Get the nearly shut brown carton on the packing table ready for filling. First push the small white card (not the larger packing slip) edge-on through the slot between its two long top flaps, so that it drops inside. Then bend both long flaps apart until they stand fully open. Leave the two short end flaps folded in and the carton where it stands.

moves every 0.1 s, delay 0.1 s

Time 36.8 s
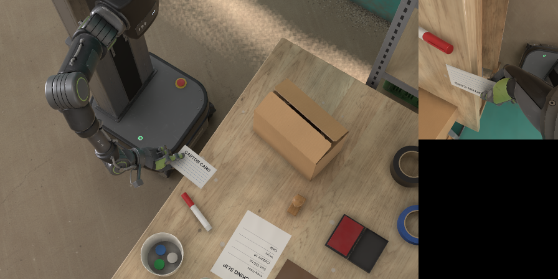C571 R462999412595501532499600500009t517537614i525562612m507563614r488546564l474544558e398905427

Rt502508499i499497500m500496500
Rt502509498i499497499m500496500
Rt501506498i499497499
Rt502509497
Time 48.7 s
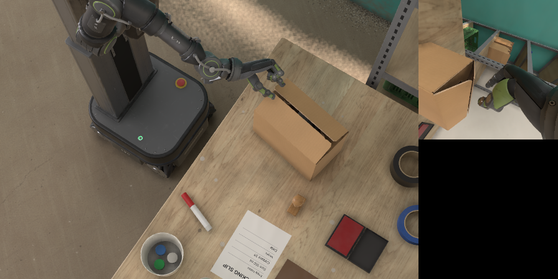C571 R532941444567546441566501575017t516525614i519567613m506550571r488546564l474544558e429875477

R481510519496502495500t500504499i500497499e475498463
R480515518496503495500t501513495i502484496m500500498r500500499l500500499e484501473
R485520515495503495500t500504500i500499500m500499500r500500499l500500501e502502491
R493524509495503496500t501511497i501494499m500500499l500500499
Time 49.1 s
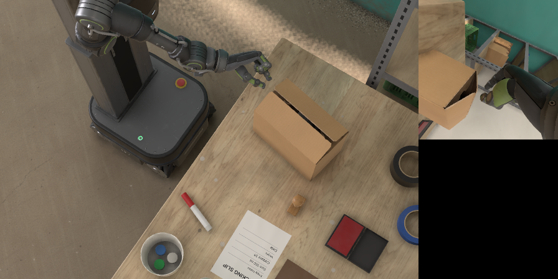C571 R524946451567537436569500573002t517536612i520558611m506550570r488546563l474544558e420874468

R500525503496502497500t503525489i503482492m500500498r500500498l500500498
R504524498498501498500t499499501i499505501m500500501r500500501l501500500
R506516494499501498500t499493503m500500501r500500501l500500501
R506508493i498509502
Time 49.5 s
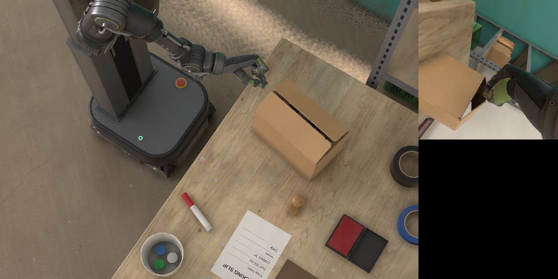C571 R524955452567532433570501571000t516543611i520558611m506550570r488546563l474544557e428876469

R504502496
hold
hold
R501499500
R506499496
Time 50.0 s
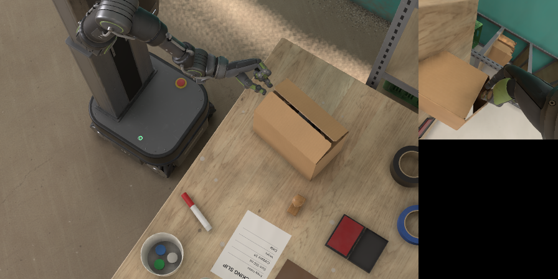C571 R526957450567531433571500571004t516537613i519564613m506550570r488546564l474544558e432878468

R512499492
R514499490
R511500491
R506500495
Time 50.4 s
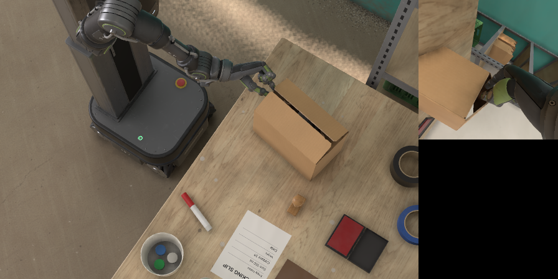C571 R529957447567531433571500571004t516537613i519564613m506550570r488546564l474544558e434879466

hold
hold
hold
R500499501
hold
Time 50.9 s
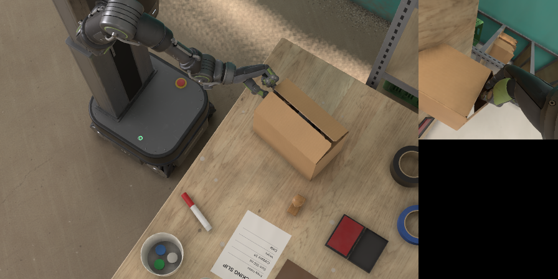C571 R531957446567531433571500571004t516537613i519564613m506550570r488546564l474544558e435880465

R501499501
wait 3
R500496501t500494500i499506500
R500493501t500488500i498511501
R500490501t500482500i498516500
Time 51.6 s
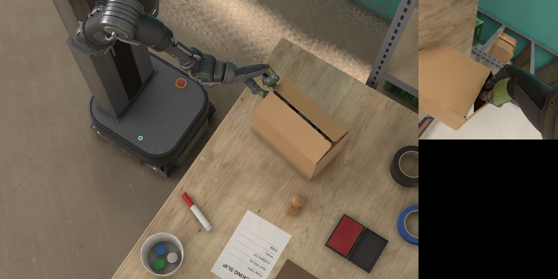C571 R531956446567531433571500571007t516535613i519566613m506550570r488546564l474544558e434880465

R500490500t500477499i498520499
R501489500t501472498i499524497
R502489499t501469497i500528494
R503491499t501469495i501530491
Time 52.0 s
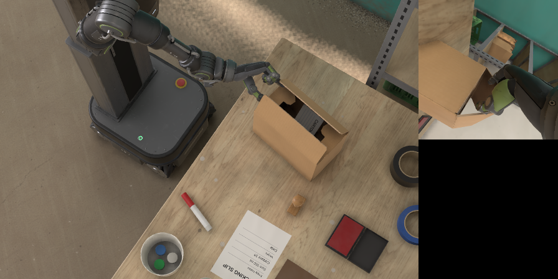C571 R532952445567531433571500571043t517509613i517586612m506550570r488546564l474544558e432878466

R504493498500500501500t500479496i501524490
R506495496505500505500t499497500i500516492
R507496493510500510500t499507503i500505497
R508497491512500513500t499511504i499494503
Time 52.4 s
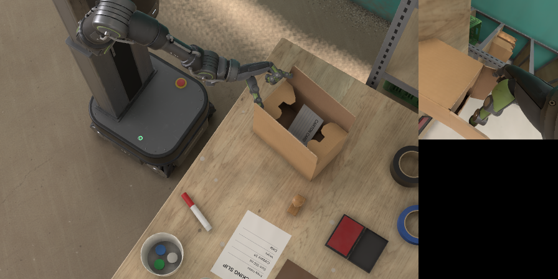C571 R534949444566537434571500571077t517487610i518610604m506550570r488546564l474544558e430878465

R508498490512500513500t499509502i499491504
R508497491513500513500t500506501i500492503
R507497492512500512500
R504498495508500508500i500498501
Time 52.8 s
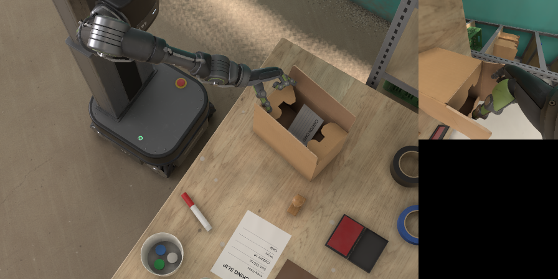C571 R537949440557559443571500570061t516498613i517601608m506550570r488546564l474544558e427882453

hold
hold
hold
hold
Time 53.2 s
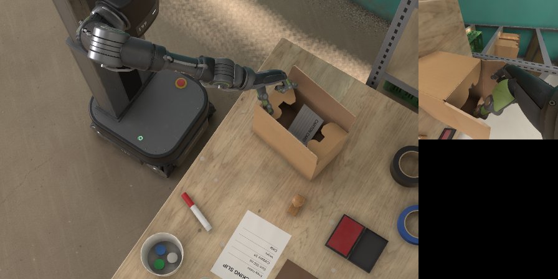C571 R537949439554565446571500571061t516498613i517600609m506550570r488546564l474544558e426885448

hold
Rt500498500i501503499m500500504r500500501
Rt500493498i503508496m499506518r500500513l500499505
R500499501t500488496i506512494m499534536r499517536l499505522
Rt500487494i507513492m500554533r497549541l496531535
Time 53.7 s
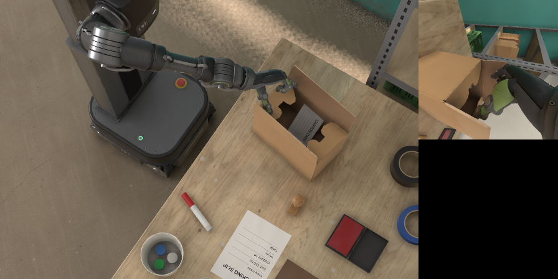C571 R537949439554565446571500571067t516495612i519604608m506551581r488545570l474543561e426884448

Rt500490495i505511493m500556517r499568524l493562521
Ri503507494m502537501r502557503l492560504
Ri501505495m501521495r503526495l497538490
Rr502511495l501513492
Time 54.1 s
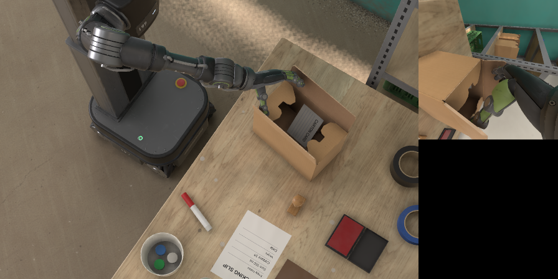C571 R537949439554565446571500571083t516484607i525614603m506609607r487611604l466601588e426885448

Ri500501498l501506494
Rt500498499l501504496
R500498501
R500495502t500498500
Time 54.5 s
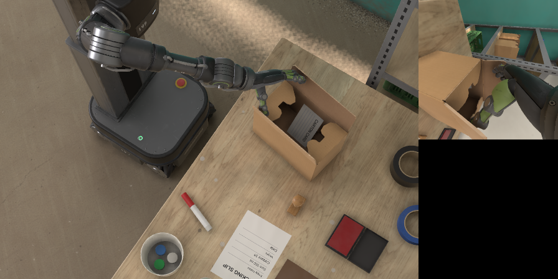C571 R537949439554565446571500571083t516484607i525615600m506617605r488617601l468609582e426885448

R499488502501500501500t500499500
R498481504502500502500
R496470505504500504500
R493461509505500505500
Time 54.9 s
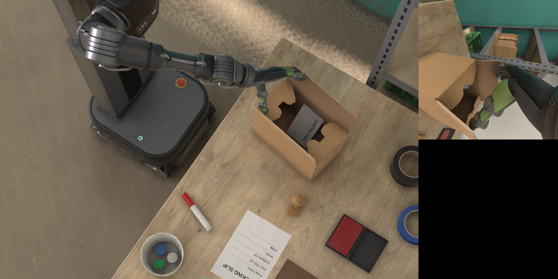C571 R537944440553567447571500571083t516482607i525615600m506617605r488617600l468610581e425884448

R486459515505500505500
R479462523504500505500
R473467528503500504500
R471470530503500504500
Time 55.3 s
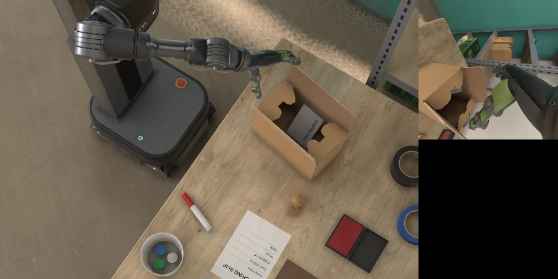C571 R530929446548573452571500571083t516483607i525615600m506617605r488617600l468610581e418881450

R475476525503500503500e476494508
R482483519502500502500e483501497
R491492510e491503493
R497497503
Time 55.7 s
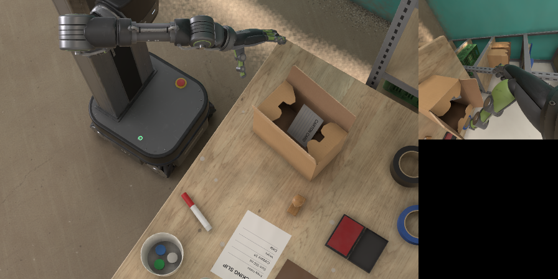C571 R521920456546576454571500571083t516483607i525615600m506617605r488617600l468610581e408878453

hold
R501500501
hold
hold
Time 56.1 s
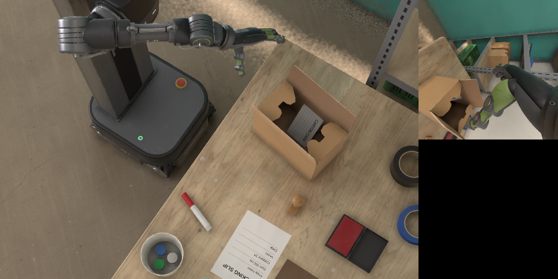C571 R521920456545577454571500571083t516483607i525615600m506617605r488617600l468610581e407878452

hold
hold
hold
R500500501
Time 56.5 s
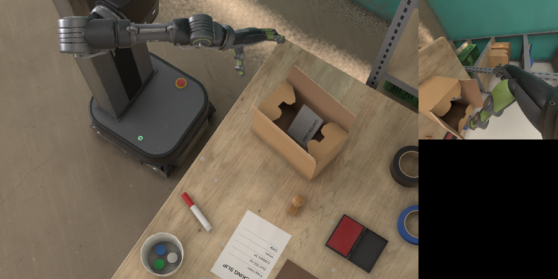C571 R521920456545577454571500571083t516483607i525615600m506617605r488617600l468610581e408878452

hold
hold
hold
hold
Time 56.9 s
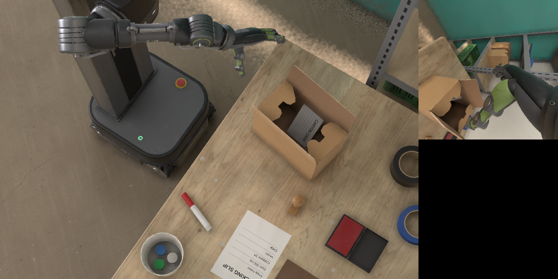C571 R521920456545577454571500571083t516483607i525615600m506617605r488617600l468610581e408878452

done
